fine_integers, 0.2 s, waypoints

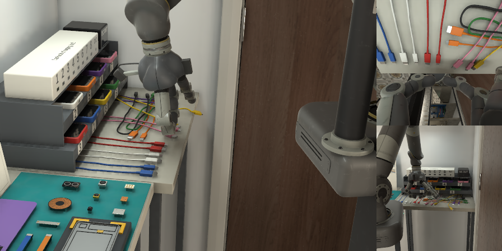R 249 421 897, -1 -21 -98, 96 -28 5, 15, tips 0 -20 157, 30 125 157, 0 18 160, -30 125 157. Base. Camera -944 607 1415, 90 -17 -39, -17 -99 4
24907,42094,89731,23873,17757,-1956,1472,0,-2001,15735,3034,12499,15655,0,1801,16006,-3034,12464,15709,0,0,0

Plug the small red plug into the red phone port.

24810,42124,89672,24188,17274,-2102,1434,0,-1987,15739,3034,12492,15662,0,1773,15991,-3034,12449,15732,-3,5,1
